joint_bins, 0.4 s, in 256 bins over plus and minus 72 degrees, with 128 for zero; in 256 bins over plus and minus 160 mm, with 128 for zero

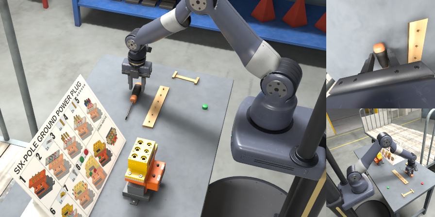R joints 11 59 71 1 50 74, 585 -99 849, 0 1 -100, -100 -8 0, 39. Torso joints 541. Base. Camera 187 1100 1893, 17 -72 -68, -96 -27 4

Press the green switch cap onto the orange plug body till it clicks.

130 112 148 128 123 100 91 128 128 128 128
